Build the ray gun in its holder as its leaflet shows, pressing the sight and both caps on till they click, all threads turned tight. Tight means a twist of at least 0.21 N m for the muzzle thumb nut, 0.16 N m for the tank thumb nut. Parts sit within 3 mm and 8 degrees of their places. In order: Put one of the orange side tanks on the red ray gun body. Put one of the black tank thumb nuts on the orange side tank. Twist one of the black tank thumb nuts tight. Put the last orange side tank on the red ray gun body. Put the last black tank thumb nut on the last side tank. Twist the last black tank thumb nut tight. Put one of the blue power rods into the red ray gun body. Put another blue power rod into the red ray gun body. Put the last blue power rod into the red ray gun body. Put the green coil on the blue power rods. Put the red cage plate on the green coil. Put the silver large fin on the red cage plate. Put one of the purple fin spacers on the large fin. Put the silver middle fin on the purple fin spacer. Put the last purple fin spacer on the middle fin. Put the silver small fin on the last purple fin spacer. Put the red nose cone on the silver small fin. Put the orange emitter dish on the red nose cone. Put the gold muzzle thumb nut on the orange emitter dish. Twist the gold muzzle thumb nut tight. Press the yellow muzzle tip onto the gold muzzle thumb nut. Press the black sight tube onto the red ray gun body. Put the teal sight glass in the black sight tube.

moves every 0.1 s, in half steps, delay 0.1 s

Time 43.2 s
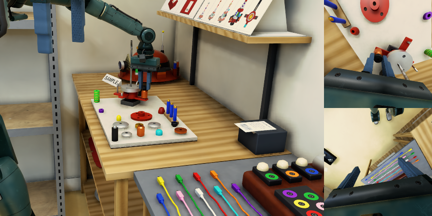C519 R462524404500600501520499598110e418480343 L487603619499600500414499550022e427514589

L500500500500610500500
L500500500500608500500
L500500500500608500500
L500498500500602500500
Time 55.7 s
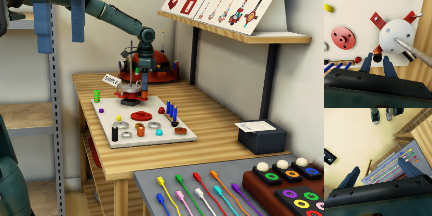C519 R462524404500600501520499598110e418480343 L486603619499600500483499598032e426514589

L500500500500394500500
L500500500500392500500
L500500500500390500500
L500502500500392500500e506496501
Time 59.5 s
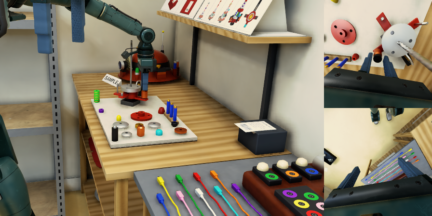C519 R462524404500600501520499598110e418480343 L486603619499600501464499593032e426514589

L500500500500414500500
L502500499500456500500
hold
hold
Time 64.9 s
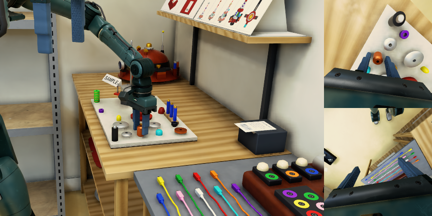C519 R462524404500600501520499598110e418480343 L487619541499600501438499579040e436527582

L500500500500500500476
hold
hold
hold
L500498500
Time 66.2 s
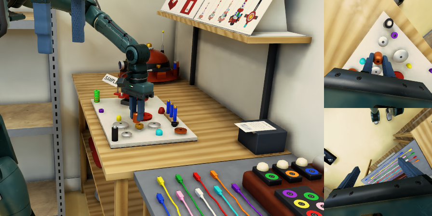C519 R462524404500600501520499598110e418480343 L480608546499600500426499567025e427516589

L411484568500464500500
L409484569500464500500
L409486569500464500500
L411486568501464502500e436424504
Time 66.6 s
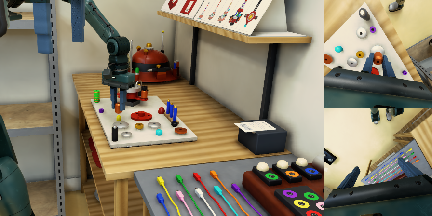C519 R462524404500600501520499598110e418480343 L462604561500600500411500546025e413498593

L414484571500462503500e442430496
L425484575498462501500
L443484588500462500500
L469484598500462500500
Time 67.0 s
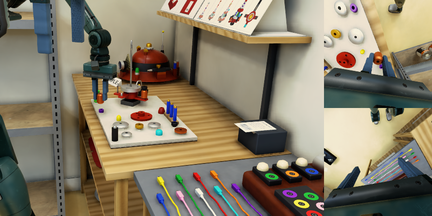C519 R462524404500600501520499598110e418480343 L445601577499600500402499520025e402484592

L495484608501462502500
L516484611501464502500
L525484612500464500500
L526486611500464500500
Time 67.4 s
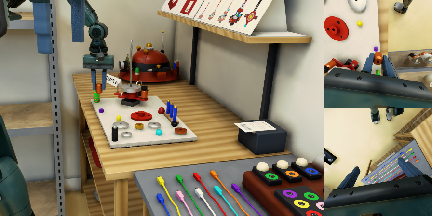C519 R462524404500600501520499598110e418480343 L445597599499600500400499493025e400484592

L525486609500464500500
L525484609500464500500
L523486603502468499500
L521488592503472500500
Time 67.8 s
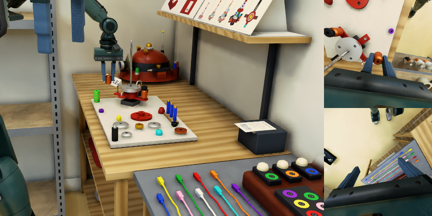C519 R462524404500600501520499598110e418480343 L451594622499600499405499467025e404490593

L517494571503476500500
L514500551502482499500
L506510529
L500518513500496500500
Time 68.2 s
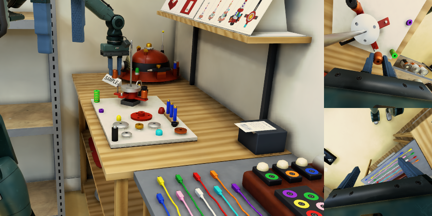C519 R462524404500600501520499598110e418480343 L454593635499600500412499453025e409496594

L500514503
hold
L500500500
hold
hold
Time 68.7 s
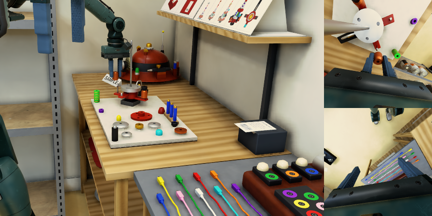C519 R462524404500600501520499598110e418480343 L454596636499600500412499452025e410498594

L509502495
L516504492
L514508491
L507510496
L503512497
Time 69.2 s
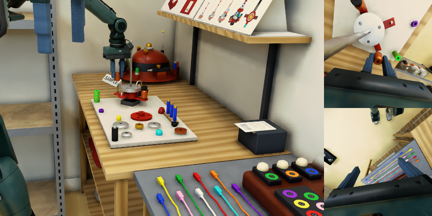C519 R462524404500600501520499598110e418480343 L457597635499600500412499453025e411499594

L502512499
L500514500
L498514501
hold
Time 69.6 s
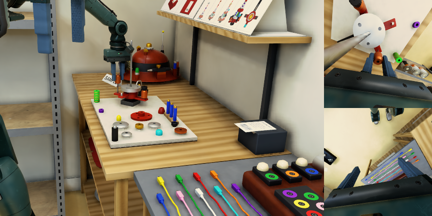C519 R462524404500600501520499598110e418480343 L457600635499600500412499453025e412501594

L500502500
hold
hold
L500528500
L500550500
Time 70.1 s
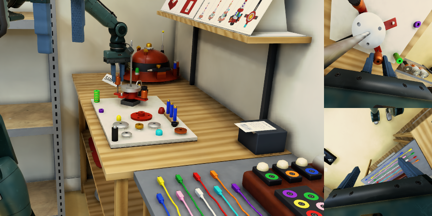C519 R462524404500600501520499598110e418480343 L457601635499600500412499452025e413502593

L500550500
L500532500
L500514500
L500504500500500500510
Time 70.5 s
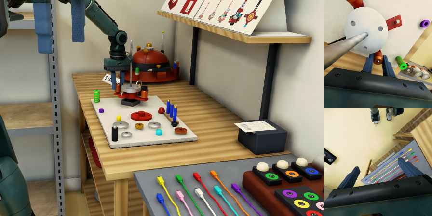C519 R462524404500600501520499598110e418480343 L457610634499600500412499453025e417507593

L500502500500500500509
hold
L500500500
L500496500
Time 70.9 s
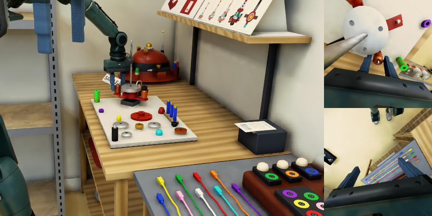C519 R462524404500600501520499598110e418480343 L457610635499600500412499453034e417507593

L500482500
L500466500500500500504
L500448500500502500500
L499436496
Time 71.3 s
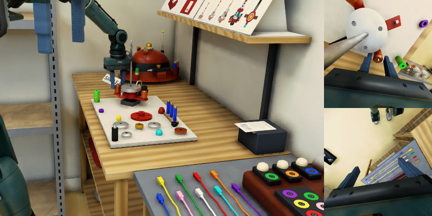C519 R462524404500600501520499598110e418480343 L457605635499600500412499453038e414503593

L492448484500502500500
L485468466500504500500
L479488440500506500500e457462499
L477498418500506500500
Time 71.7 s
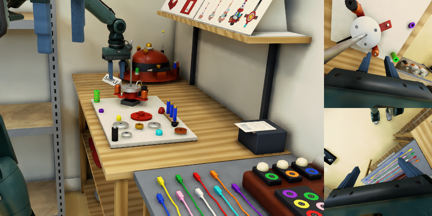C519 R462524404500600501520499598110e418480343 L455596630499600501411499455038e406494594

L499504408500506500500
L529504409498506501500
L557506412498506501500
L571508413498506501500
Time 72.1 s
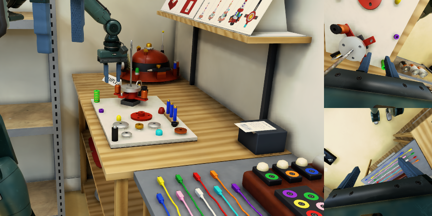C519 R462524404500600501520499598110e418480343 L457596611499600501409499459038e405491593

L578508412500506500500
L577508414500506500500
L577508414500506500500
L579508414499508498500
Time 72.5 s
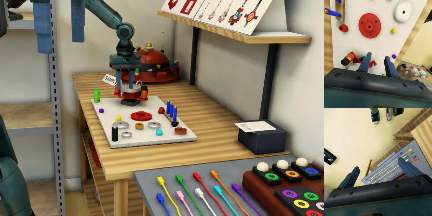C519 R462524404500600501520499598110e418480343 L472598593498600501407499463038e414500593

L578508412499508498500
L577508414500506500500
L578508412500506500500
L579508414500506500500
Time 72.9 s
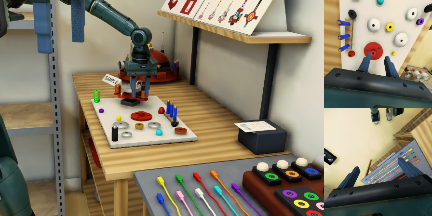C519 R462524404500600501520499598110e418480343 L488600574499600500405499468038e425513590

L576506416500506500500e570552463
L573506422502506499500
L565506441500506497500
L557506466499506498500
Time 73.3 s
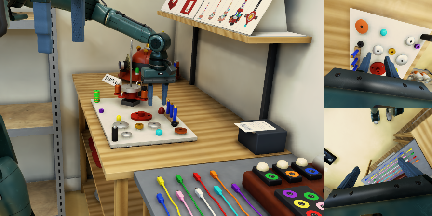C519 R462524404500600501520499598110e418480343 L504602556499600501404499472038e439523581

L550502508500506500500
L543502540500506500500
L535502554500504500500
L526504551
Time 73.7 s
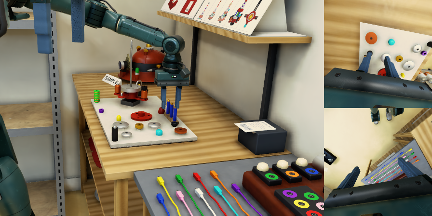C519 R462524404500600501520499598110e418480343 L514602559499600501403499476038e445526576

L515510534500502500500
L507514515
L502512506
hold
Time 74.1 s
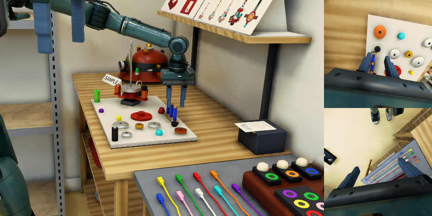C519 R462524404500600501520499598110e418480343 L517604565498600500403498477038e447527575

hold
hold
hold
L500512500
L499526498
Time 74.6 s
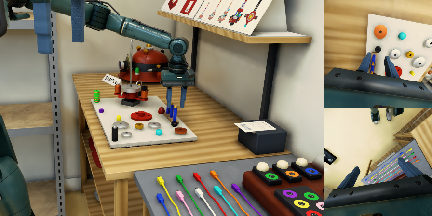C519 R462524404500600501520499598110e418480343 L517605566499600501403499477038e447528575

L499548498
L500564500
L500562500
L500550500
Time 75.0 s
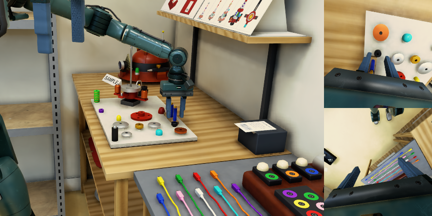C519 R462524404500600501520499598110e418480343 L517617565498600500403498477038e448533571

L500532500
L500518500
L500508500
L500502500
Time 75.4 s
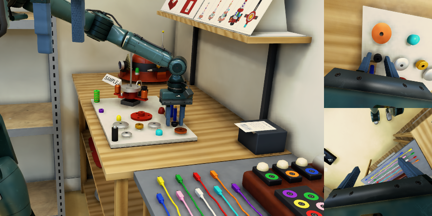C519 R462524404500600501520499598110e418480343 L516622565498600501403499477038e449535569

hold
L500498500502500499477
hold
hold
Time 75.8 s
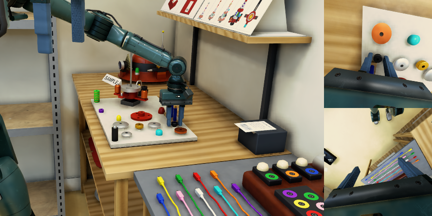C519 R462524404500600501520499598110e418480343 L516622565499600501403499477023e449535569

hold
L500498500
L500486500500500500492
L500468500e496478517
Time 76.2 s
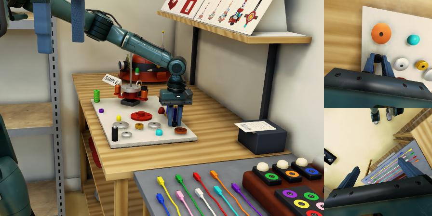C519 R462524404500600501520499598110e418480343 L516621565499600501403499477022e449535569

L496454498
L489452493
L472466479
L452484467498500501500
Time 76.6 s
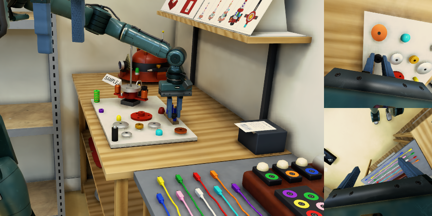C519 R462524404500600501520499598110e418480343 L514612563499600501403500477022e445529575

L435496468
L427496480
L425492513
L428486544
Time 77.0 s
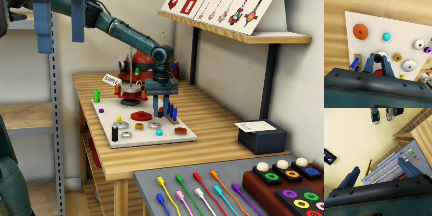C519 R462524404500600501520499598110e418480343 L500610560499600501403499477022e436524583

L426482571
L425480582
L423480586
L425480585
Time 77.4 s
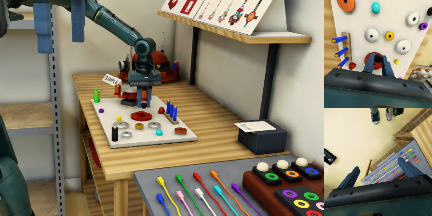C519 R462524404500600501520499598110e418480343 L484606577499600500403499477022e423511591

L426480587
L426480587
L425482585
L425480585
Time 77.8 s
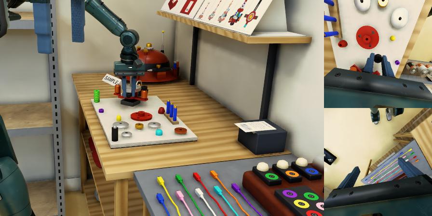C519 R462524404500600501520499598110e418480343 L469602595499600500403499477022e413497593

L425480585e460456499
L426480587
L426480587
L429482584
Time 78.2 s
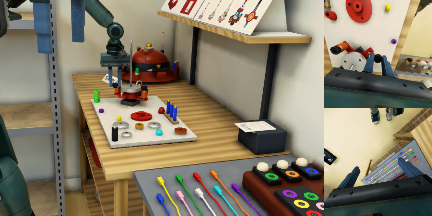C519 R462524404500600501520499598110e418480343 L453598613499600500403499477022e405489593

L447484577
L470488571
L505492566
L537496560
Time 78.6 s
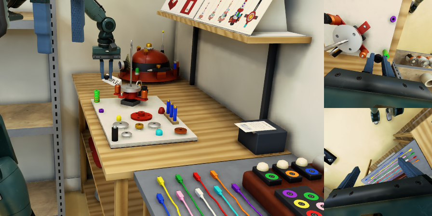C519 R461524404500600501520499598110e418480343 L447595629499600500403499477022e403490593

L549502547
L545508536
L528516521
L513518510
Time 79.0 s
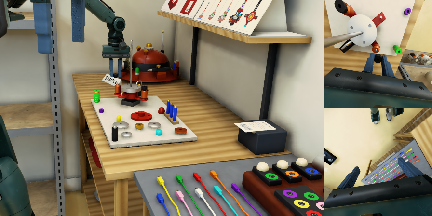C519 R462524404500600501520499598110e418480343 L456596636498600500403499477022e411499594

L504514502
hold
hold
hold
hold
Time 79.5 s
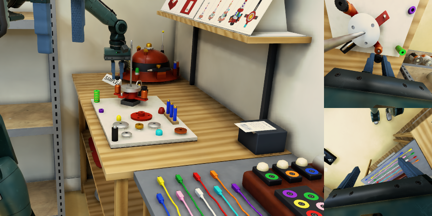C519 R462524404500600501520499598110e418480343 L456598637499600501403499477022e412500594

L502502493
L504504486
L504508486
L501510492
L500512497
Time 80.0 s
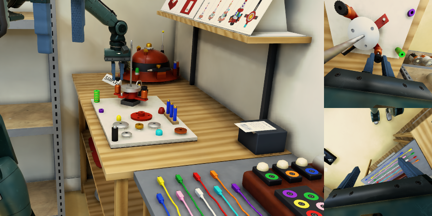C519 R462524404500600501520499598110e418480343 L457599634499600501403499477022e412500594

L502512499
L500514500
L500514500
hold
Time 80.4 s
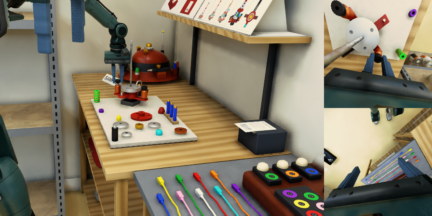C519 R462524404500600501520499598110e418480343 L457602634499600501403499477022e413502593

hold
L500502500
hold
L500502500500508500500
L500502500500546500500
L500502500500586500500
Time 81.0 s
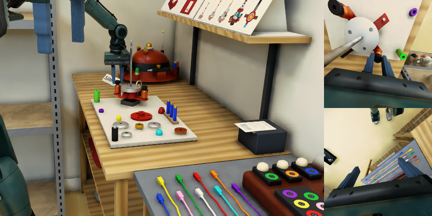C519 R462524404500600501520499598110e418480343 L457602634499600501402499483022e413502593

L500502500500606500500
L500502500500612500500
L502502499500612500500
L502502499500612500500
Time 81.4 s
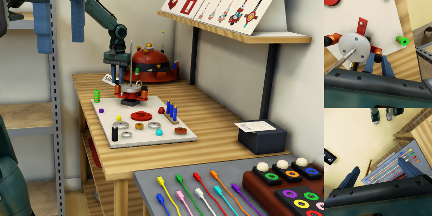C519 R462524404500600501520499598110e418480343 L457602634499600501416498554021e413502593

L502502499500612500500
L502502499500614500500
L502502499498614501500
L503502500498610501500
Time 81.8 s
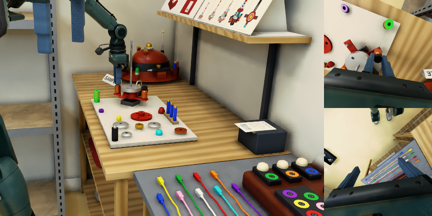C519 R462524404500600501520499598110e418480343 L457602634499600501482499598021e413502593

L503502500500610500500
L502502499500612500500
L502502499500612500500
L502502499500612500500
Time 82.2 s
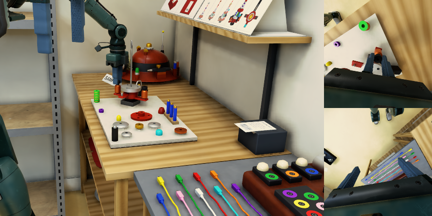C519 R462524404500600501520499598110e418480343 L457602634499600501557500582022e413502593

L502502499500612500500
L502502499500612500500
L502502499500612500500
L502502499500612500500
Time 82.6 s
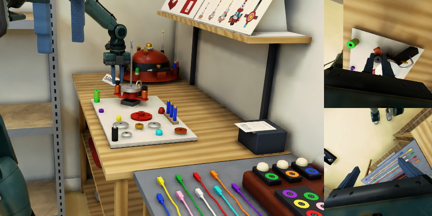C519 R462524404500600501520499598110e418480343 L457602634500600501599500515022e413502594

L502502499501610502500
L500502500501604502500
L500502500500568500500
hold
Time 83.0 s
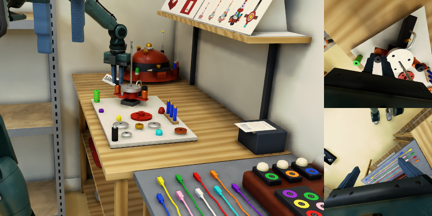C519 R462524404500600501520499598110e418480343 L457602634499600500583501444022e413502594

L500502500501504502500
hold
hold
L500502500500500500510
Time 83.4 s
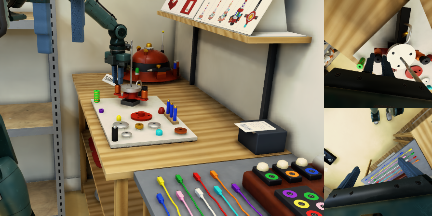C519 R462524404500600501520499598110e418480343 L457602634499600500580501440022e413502594

hold
hold
hold
L500500500501492502500
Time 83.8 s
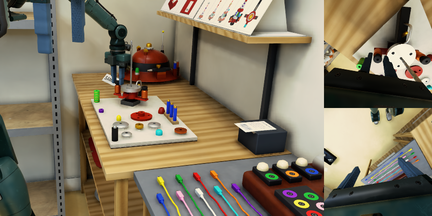C519 R462524404500600501520499598110e418480343 L457603634499600500580501440032e413502594

L499500498501456502500
L497500497500416500500
L497500500500396500500
L500500500500392500500
